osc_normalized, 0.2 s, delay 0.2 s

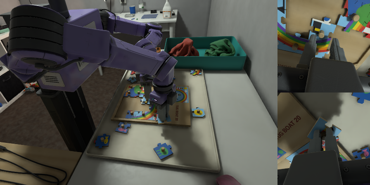R 478 -136 69, 0 1 -100, -39 -92 0, 11. L 380 8 53, 1 0 -100, -20 98 0, 30. Base. Camera 575 -615 534, -29 76 -58, 95 29 -10

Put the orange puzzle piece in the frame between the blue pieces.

[-0.128, 0.260, 0.009, -0.005, -0.003, 0.356, 0.85, 0.198, 0.274, 0.023, 0.000, 0.000, 0.000, 0.37, 0.000, 0.000, 0.000]
